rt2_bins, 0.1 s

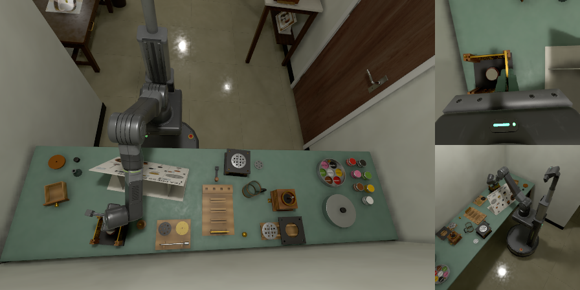R 640 -206 928, -6 -43 -90, -99 13 0, 3. Base. Camera 700 159 2003, -37 15 -92, 5 99 14

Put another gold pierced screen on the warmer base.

0 128 128 126 128 128 128 254 128 128 128
